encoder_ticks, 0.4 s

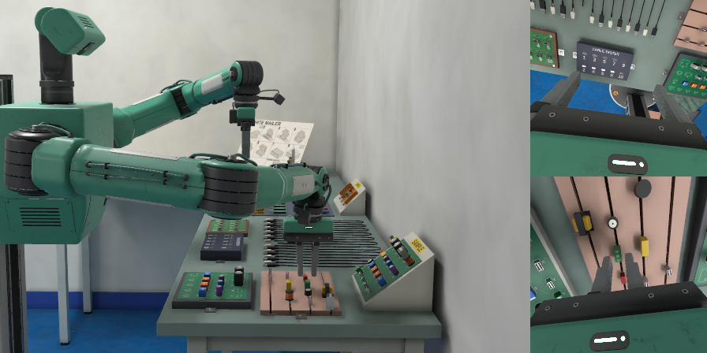R joints 86 21 -94 86 86 -85 156, 625 -49 54, 0 -1 -100, -100 1 0, 20. L joints 113 59 -89 116 -71 102 -120, 482 281 291, 0 0 -100, 0 -100 0, 110. Torso joints 569. Camera 487 -1586 503, 3 99 -15, 100 -2 1
3025,2289,982,3030,3030,1083,3821,20,3328,2715,1030,3367,1245,3212,677,110,569

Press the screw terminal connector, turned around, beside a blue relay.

3020,2288,981,3028,3024,1089,3827,20,3328,2715,1030,3367,1245,3212,677,110,569
